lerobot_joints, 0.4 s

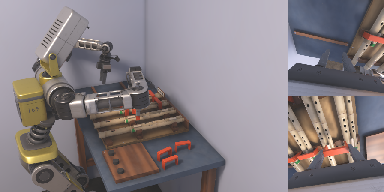R joints 97 27 -95 98 -84 88 80, 434 -74 126, 0 0 -100, -15 -99 1, 74. L joints 113 61 -113 103 -74 94 34, 398 307 147, -17 2 -98, -10 -100 0, 40. Torso joints 362. Base. Camera -226 -1457 988, 41 79 -45, 89 -46 0
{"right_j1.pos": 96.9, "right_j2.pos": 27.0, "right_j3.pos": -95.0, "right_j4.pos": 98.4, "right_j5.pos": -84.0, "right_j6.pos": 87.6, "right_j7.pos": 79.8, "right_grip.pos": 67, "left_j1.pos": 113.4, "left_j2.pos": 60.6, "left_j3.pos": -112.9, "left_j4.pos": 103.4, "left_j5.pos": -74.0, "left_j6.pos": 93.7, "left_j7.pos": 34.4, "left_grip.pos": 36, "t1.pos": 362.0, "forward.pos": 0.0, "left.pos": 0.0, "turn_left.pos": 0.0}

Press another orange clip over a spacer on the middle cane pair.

{"right_j1.pos": 95.2, "right_j2.pos": 21.0, "right_j3.pos": -95.3, "right_j4.pos": 97.5, "right_j5.pos": -85.5, "right_j6.pos": 85.9, "right_j7.pos": 82.2, "right_grip.pos": 57, "left_j1.pos": 113.4, "left_j2.pos": 60.7, "left_j3.pos": -112.9, "left_j4.pos": 103.4, "left_j5.pos": -74.0, "left_j6.pos": 93.7, "left_j7.pos": 34.4, "left_grip.pos": 36, "t1.pos": 362.0, "forward.pos": 0.0, "left.pos": 0.0, "turn_left.pos": 0.0}
